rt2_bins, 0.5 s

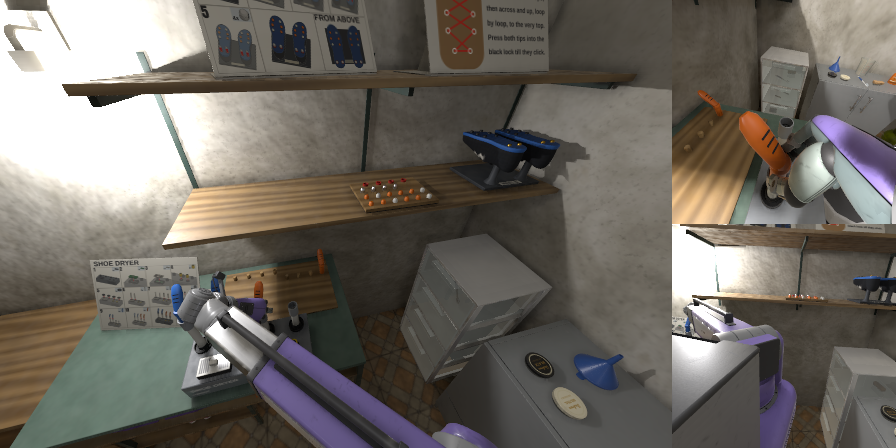R 464 444 246, 45 14 -88, 8 -99 -12, 20, tips 15 28 122, 25 62 123, 6 63 122, -8 29 64, -17 31 57. Base. Camera 42 176 922, 80 2 -60, 3 -100 0

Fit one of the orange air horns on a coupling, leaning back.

0 129 128 128 128 133 180 243 128 128 128 128 128 128 128 128 128 128 128 128 128 128 128 128 128 128
